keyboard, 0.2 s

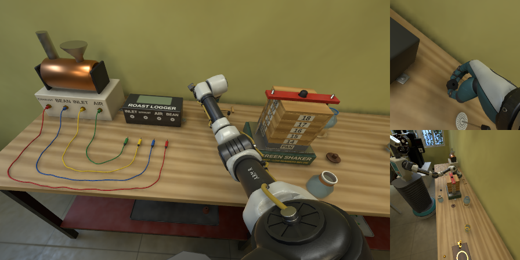R 96 546 727, 0 100 0, 3 0 100, 24, tips 15 25 124, 23 65 126, 6 65 125, -10 40 60, -20 39 54. Base. Head -42 40. Camera 602, 4 69 72, 100 -6 0

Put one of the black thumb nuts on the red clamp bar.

> a17 r34 s7 x14 little 0 1 -1
